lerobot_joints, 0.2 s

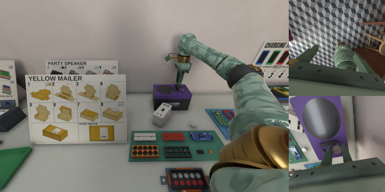R joints 115 79 -85 70 136 -134 -7, 465 -617 973, 1 0 -100, 73 -68 0, 27. L joints 64 137 -55 135 140 -87 63, 239 479 958, 1 0 -100, 57 -82 1, 110. Torso joints 209. Base. Head -44 34. Camera 189 -62 1260, 60 -58 -56, -69 -72 0
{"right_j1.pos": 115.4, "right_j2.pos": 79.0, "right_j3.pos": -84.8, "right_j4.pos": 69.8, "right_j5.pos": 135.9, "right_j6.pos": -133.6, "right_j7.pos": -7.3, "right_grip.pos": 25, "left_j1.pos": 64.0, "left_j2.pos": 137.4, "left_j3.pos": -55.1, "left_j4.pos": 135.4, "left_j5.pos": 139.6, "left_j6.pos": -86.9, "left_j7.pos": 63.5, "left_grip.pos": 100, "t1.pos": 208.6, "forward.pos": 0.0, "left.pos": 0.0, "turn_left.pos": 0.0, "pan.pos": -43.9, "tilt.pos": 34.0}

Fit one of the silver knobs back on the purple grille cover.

{"right_j1.pos": 115.3, "right_j2.pos": 79.4, "right_j3.pos": -84.8, "right_j4.pos": 69.9, "right_j5.pos": 135.6, "right_j6.pos": -133.3, "right_j7.pos": -7.8, "right_grip.pos": 0, "left_j1.pos": 64.0, "left_j2.pos": 137.4, "left_j3.pos": -55.1, "left_j4.pos": 135.4, "left_j5.pos": 139.6, "left_j6.pos": -86.9, "left_j7.pos": 63.5, "left_grip.pos": 100, "t1.pos": 208.6, "forward.pos": 0.0, "left.pos": -0.1, "turn_left.pos": 0.0, "pan.pos": -43.9, "tilt.pos": 34.0}
